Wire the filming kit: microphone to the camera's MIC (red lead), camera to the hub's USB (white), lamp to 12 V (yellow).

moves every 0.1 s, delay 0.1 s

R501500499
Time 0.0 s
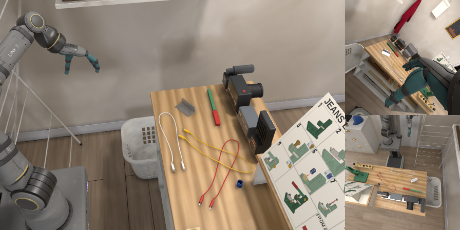C544 R425661470500600500598500521081t513490603i518589604m503590605e379639390

B502502500
B508508499
B516517498
B525527497
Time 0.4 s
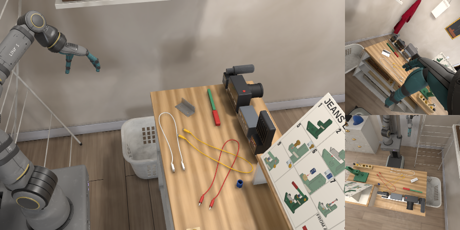C544 R426661472500600500598500521081t513490603i518589604m503590605e380639392

R503500502 B533535497
B539541497
B543545496
B547549495
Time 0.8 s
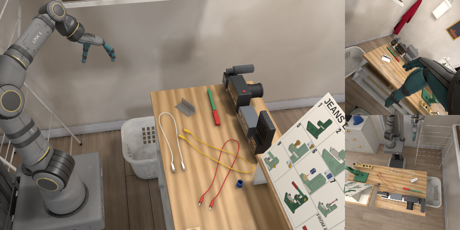C544 R438661489500600500598500520081t513490603i518589604m503590605e390639407

B549551495
B549552495
B547550495
B544546495
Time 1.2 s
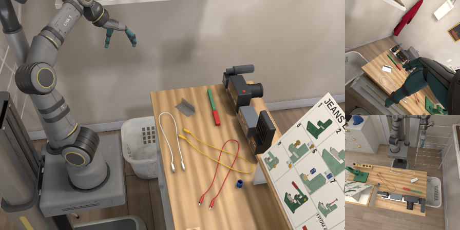C544 R454661513500600500598500518081t513490603i518589604m503590605e405639431

B539541496
B533535497
B526527497
B518519498
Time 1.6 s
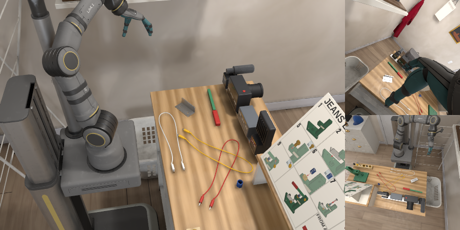C544 R467661531500600500599500517081t513490603i518589604m503590605e418639450

B509510499
B502508500
B500516500
B501532500
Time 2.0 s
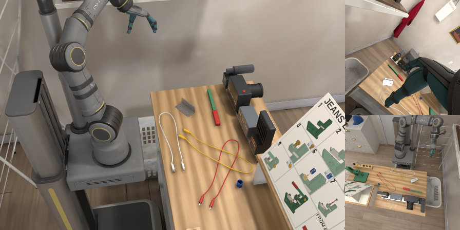C544 R470661535500600500599500517081t513490603i518589604m503590605e422639457

B501546500
B501556500
B501562500
B502563500
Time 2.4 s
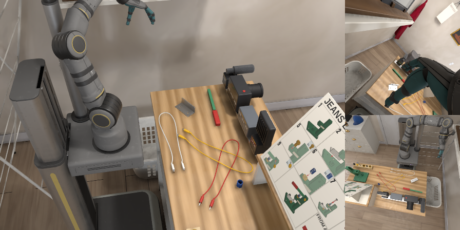C544 R467661554500600500599500517081t513490603i518589604m503590605e419639473

B502558500
B502550500
B501538500
B500523500
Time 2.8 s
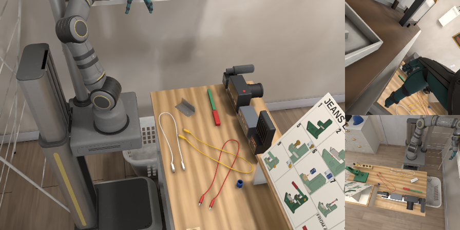C544 R464661577500600500599500517081t513490603i518589604m503590605e416639496

hold
hold
hold
hold
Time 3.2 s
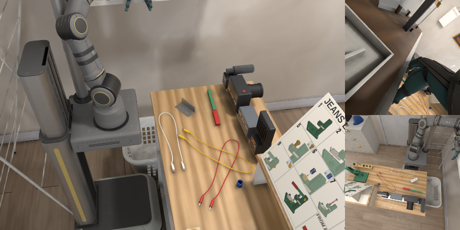C544 R463661580500600500599500517081t513490603i518589604m503590605e415639502

hold
Ri499500500m500496500
Ri498500500m500476497
Ri496500500m501455480
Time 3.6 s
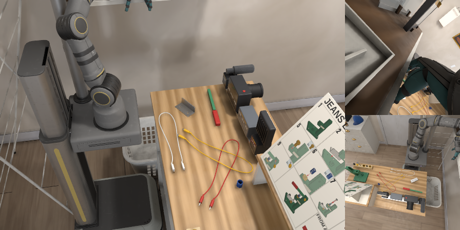C544 R463661580500600500599500517081t513490603i517589604m503586605e415639502

Rm501456466
Ri497500500m501474463
Rm500491477
Rm501498491
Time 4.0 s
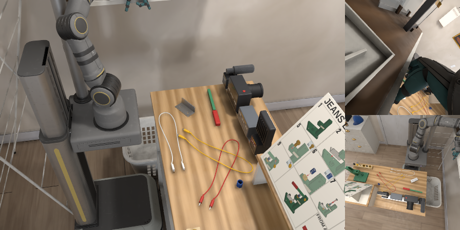C544 R463661580500600500599500517061t513490603i513589604m505538569e415639502

Rm501499496
R502499497i500499500
R504499482t500501500i501500500m500500499
R507498464500501500500t500502500i500499500
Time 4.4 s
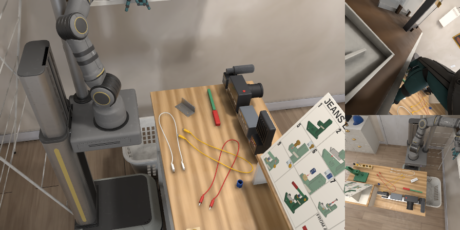C544 R463661580500600500599500517059t513489603i513586605m506536562e415639502

R512499444501507501500t500505502i500498501
R515501436502513501500t500502501i500501500
R513502451501513501500i500503499e481508479
R507501473t500499500e499500484
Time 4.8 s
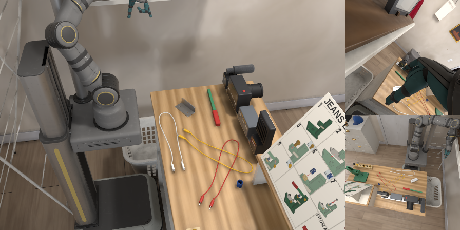C544 R467661562500600502600500508055t513493604i513585605m505537563e407641493

Re514493487
Re519492487
R506502488501507500500t500504501i500498501e511496488
R512505468502517501500t500510502i500492502m500500498
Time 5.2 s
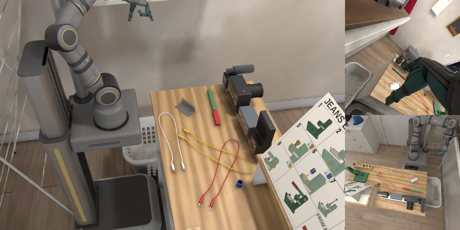C544 R468661558499600501600501503056t513492604i513585605m505537563e409641487

R518508451503527501500t500502500i500499500m500500499
R519510444504531501500t500509502i500492502m500500499e482510492
R519512445504532500500t500498499i500504499m500500501e491507488
R519513446504532500500t500504500i500499500e499503483
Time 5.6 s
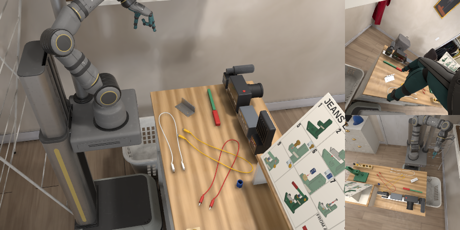C544 R474664542500600506596502473045t513500606i513577607m505537561e406643484

R519515446503533500500t500515500i500488501m500500498e505501481
R518517447503533500500t500498498i500501498m500500501e505501482
R518519448503533499500t500497494i500504495m500500501e504502485
R517520449503532498500i500506494e502502488
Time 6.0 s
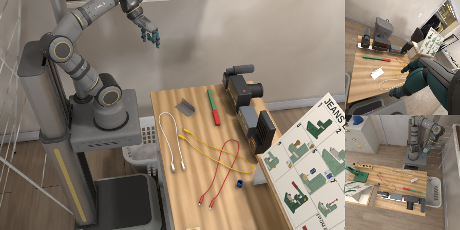C544 R480670523503599511578505438038t513505605i513575606m505537562e406644477

R517522450503533498500t500503496i500497497e500502493
R517523450503533498500t500512500i500487499m500500498e497501501
R517523450502533498500t500500498i500500497m500499500e495500508
R517522450502532497500t500501499i500500499m500499500
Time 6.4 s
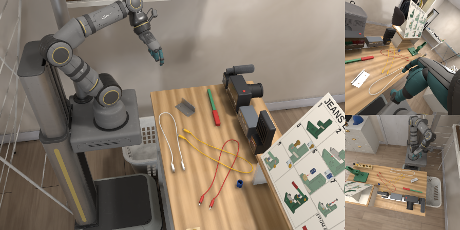C544 R486678506510599513548507412032t513509601i513570602m505537562e406645474

R516523450502532497500t501509498i501492500m500500498
R516523451502533496500t500499495i500500495m500501500
R516523451501533496500t499497494i499502494
R517523451501533496500t499495494i499504493
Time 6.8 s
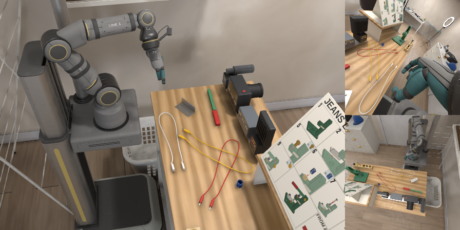C544 R492686488518598510510508401030t513510597i513569598m505537561e406644479

R517523450500532496500t500501496i500499496m500500501
R517523450500532496500t501508499i501492498m500500499
R516522451500532496500t500500499i500499498m500500501
R517522452499533496500t500503500i500497499m500499500
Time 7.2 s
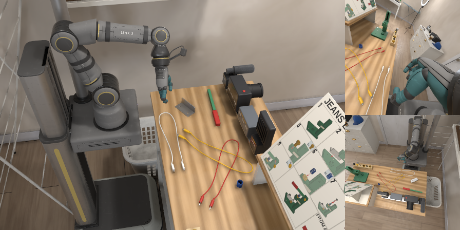C544 R498694471525597502471510405028t513511593i513567593m505537562e413639486

R517523452499533496500t500510497i501490496m500500498
R517523451498533496500t500502498i500499499m500500501
R517523451498532495500t500500498i500501500m500500501
R517523451498532495500
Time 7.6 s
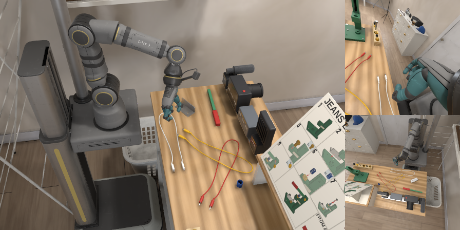C544 R504702453528596491437511424021t513516591i514563591m505537562e428635489

R518523452497532496500t500499500i500499500
R518523452497533496500t501503500i501495499m500500499
R519524454497532497500t500501500i500498500m500501500
R520526455497532497500t500502500i500497500m500500499
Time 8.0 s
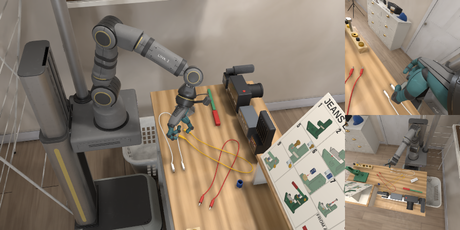C544 R510710436526594477412513454021t513515590i514561591m505537562e449636488

R523528458496532497500t501509498i501492497m500500498
R524530461496532497500t501503500i500499500m500500501
R526532465496532497500t501503500i500501501m500500501
R528534467496532498500t500502500i500497500m500500499
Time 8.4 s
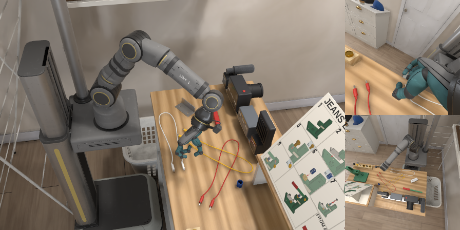C544 R518720421517592465401514491014t514520590i514558590m505537562e471645482

R528535472496530498500t500499501i500499501m500500501
R526533476496527499500t500501500i500498500m500500501e541563476
R521527481497522499500t501506498i501495498m500500498e533562484
R517521485497517499500t500501500i500499500m500500499e526559489
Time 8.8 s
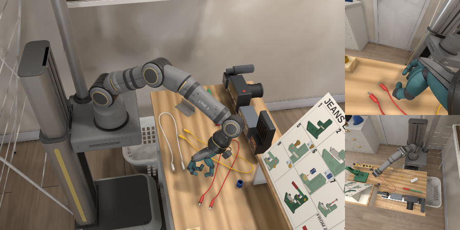C544 R526732411503590457405516527013t514521590i514556591m505537562e488665472

R513514491498510499500t500504499i500496499m500500499e515544492
R507508496499505499500t500498501i500503502m500500502
hold
R500500500
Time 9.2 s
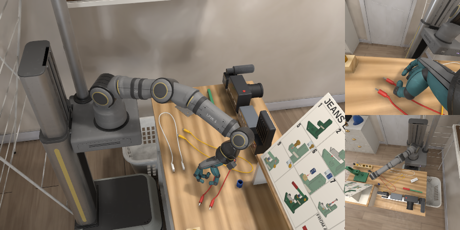C544 R530737408498589455409517538009t514524590i515555591m505536562e495682469

hold
hold
Ri499500500
R500502499
R496514494
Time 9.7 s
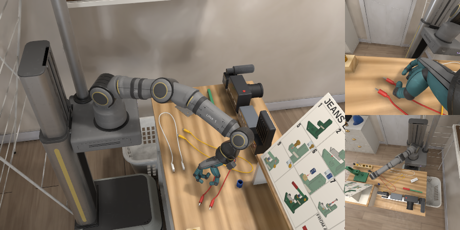C544 R530737408498589455409518538011t514523590i514557592m505537563e495682469

R491528489500501500500
R490535488
R492531490
R496519494
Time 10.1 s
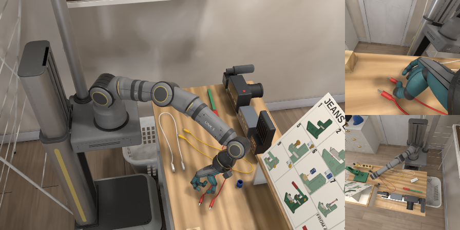C544 R528746404498589455410517539011t514522590i514557592m505537563e495685467

hold
hold
R500500500
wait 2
R500501500
R500503500500500501500
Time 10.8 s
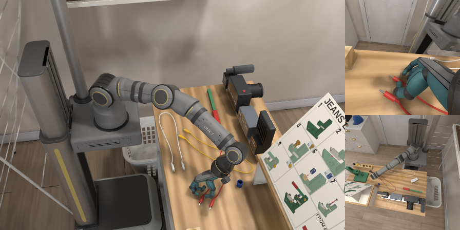C544 R527750403498589455410518539011t514522590i514557592m505537563e495687466

R500505500
R500506500
R500505500e502505503
R500505500
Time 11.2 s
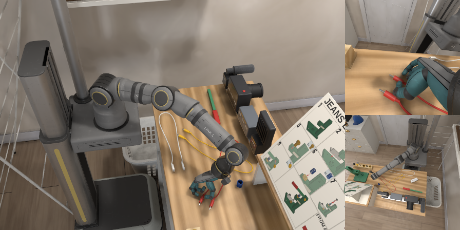C544 R527751403497589455409517539011t514522590i514557592m505537563e496689466

R500505501
R501506501
R500505500
R500505500
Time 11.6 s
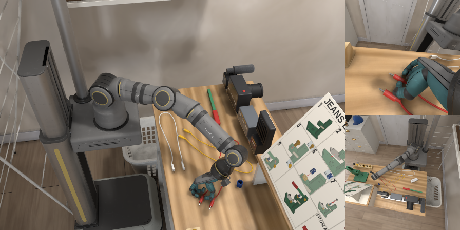C544 R527753403497589455409517539011t514522590i514557592m505537563e496690467

hold
R501499500
hold
hold
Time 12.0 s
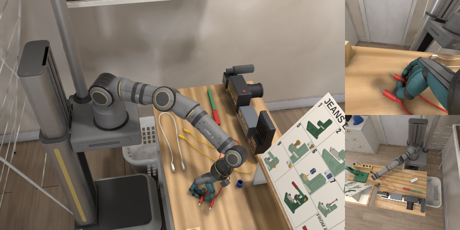C544 R527754404497589455409517539011t514522590i515556591m505537563e496691466

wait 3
R499501500
R499503499499500499500
R499504499
R500500500500500500500
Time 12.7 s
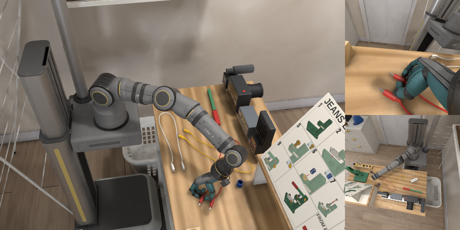C544 R527754404497589455410517539011t514522590i515556591m505537563e496690467

hold
Ri500502502
R500500499
hold
Ri499502501
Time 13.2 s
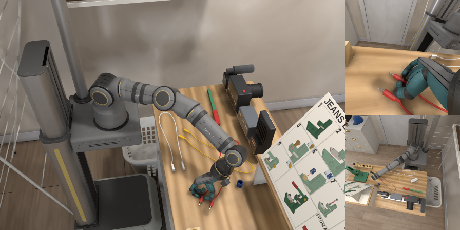C544 R527754404497589455410517539011t514522590i515556592m505537563e496690467

hold
R500501499499500499500
R500503499499500498500i500501501
R500504499t500505500i500495500
hold
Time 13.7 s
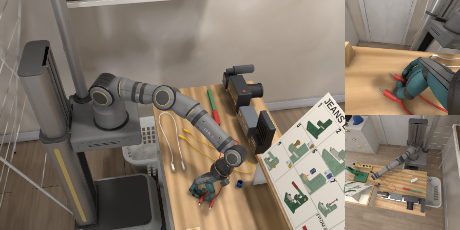C544 R527754403498589454410518539011t514523590i514556591m505537563e496690467

Ri500496500
Ri500496501
hold
Rt500502500i500496501
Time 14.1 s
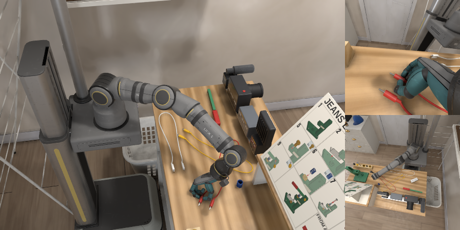C544 R527754403498589454410518539003t515527590i515550591m505537563e496690467

Rt500500501i500496501
Rt500499500i500501500
Rt501509495i501493495m500500498
Rt502518489i503485490m500500497
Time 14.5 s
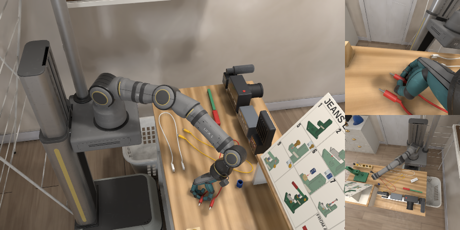C544 R527754403498589454410518539002t514527591i516547591m505537562e496690467

Rt503522485i504481486
Rt503521486m500500497
Rt503522485i505479484
Rm500500497
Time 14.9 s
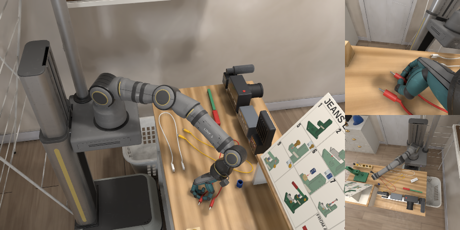C544 R527754403498589454410518539000t515530590i516547591m505537559e496690467

hold
Rm500500497
hold
hold
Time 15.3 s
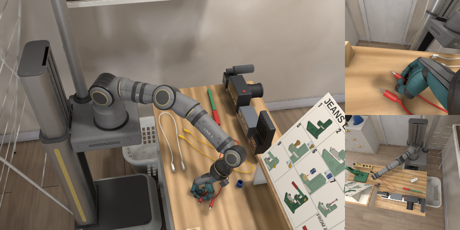C544 R527754403498589454410518539000t515530590i516547591m505537556e496690467

R503491504500498500500m500500498
R505473510500495499500
R510455521500489500500
R515445532500483500500t502518488i504482486m500501499
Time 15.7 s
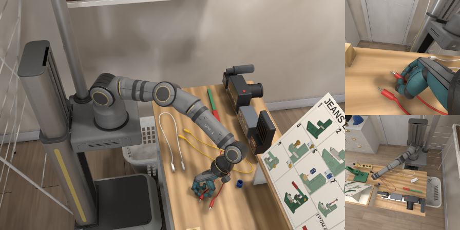C544 R528749405500589454408519536000t515530590i515547592m505537553e497687469

R519443540501478502500t501514492i503485490m500501499
R521442543501476502500t502515491i504484489
R521443543501475503500t502518489i504482486
R521443543501475503500t503520487i505481484
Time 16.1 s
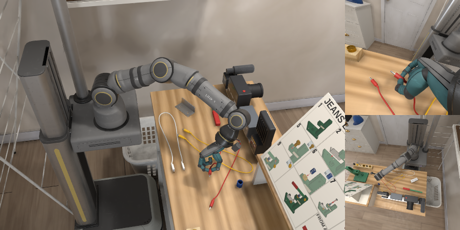C544 R535729419511589457402517510000t515530590i515547592m505538552e494671483

R521444544501474503500t503522485i505479482
R520446546500474503500
R518454552500473503500
R515464559500472503500
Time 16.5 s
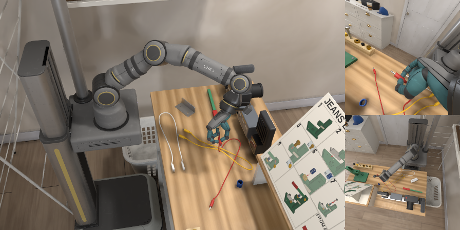C544 R542709435521590463403514478000t515530590i516547592m505538552e488660494

R510478566500471503500
R505492570500472503500
R501504572499473503500
R499510572499474503500
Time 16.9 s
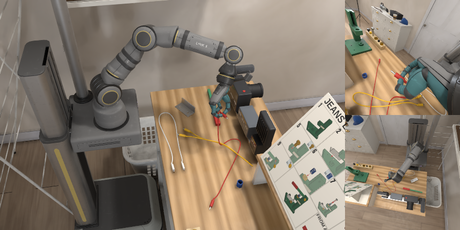C544 R546702459530591471416511446000t515530590i516547592m505538552e478652505

R499512572499474503500
R498513572500475503500
R498513572499475502500
R497514572499475502500
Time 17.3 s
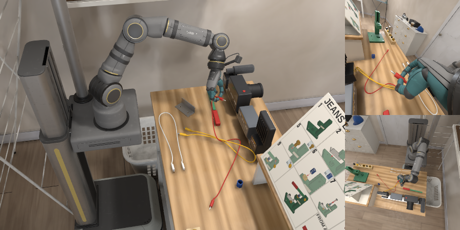C544 R545706486535592481437507422000t515530590i516547592m505538552e468647513

R496516571499474502500
R494520569499474503500
R491527567499474502500
R488533563498474502500t503520487i505481483
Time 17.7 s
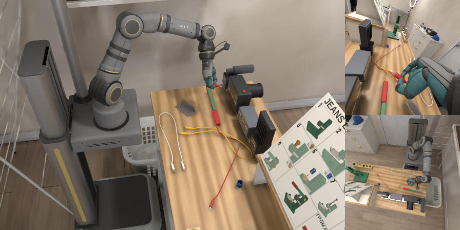C544 R543712512537592490465504406000t515530590i516547592m505538552e462646518

R484539560498474502500t502516490i504484487m500500499
R483542556498474502500t501512494i503487491m500501499
R485545552499475501500t501511495i503488492
R489545549499477501500t501513493i503486490
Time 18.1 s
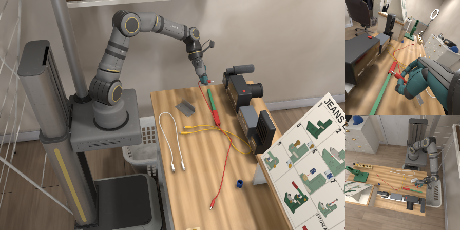C544 R537726533537593499497501400000t515530590i515547592m505538552e458648524

R499540538499482501500t502516491i504484488m500500501
R509531524t502518489i504483486m500499501
R513518510500496500500t503520487i505481484
R509509503t503522485i505479482
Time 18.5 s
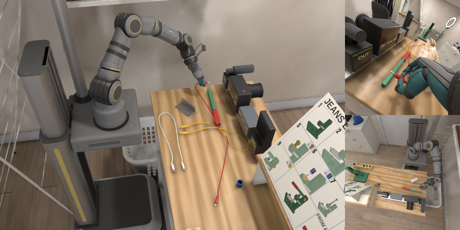C544 R537740546535593505516499401000t515530590i516547592m505538552e458654532

R504502500t502518489i504482486
Rt502514492i504485489m500501499
Rt501510495i502489492
hold
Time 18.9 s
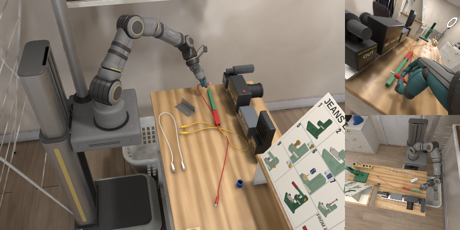C544 R539741547536593505517499401000t515529590i516546592m505538552e460657534

hold
hold
R500499499
Rm500499501
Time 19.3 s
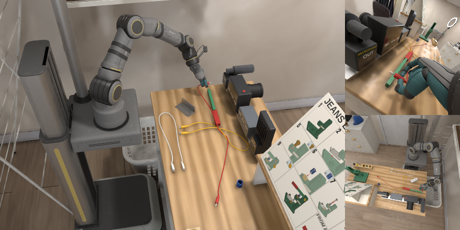C544 R539741547536593505517499401001t515529590i517546592m505539552e460656534

hold
R501499498
hold
hold
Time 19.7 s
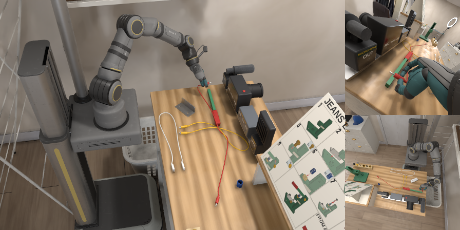C544 R539741547536593505517499401000t515529590i517546592m505538552e460656534

hold
hold
R505499501
R510499502
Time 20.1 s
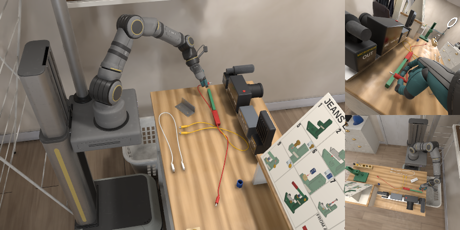C544 R539741547536593505517499401000t515529590i517546592m505538552e460656533

R514500502501500501500
R515500502
R515499502500500501500
R515499502500501501500
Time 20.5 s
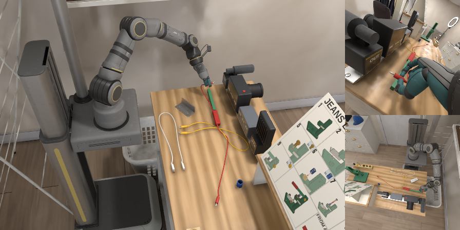C544 R544741548535594506517500401000t515529590i517546592m505538552e463658534

R515499502
R515500501
R514499502500500501500
R514499502
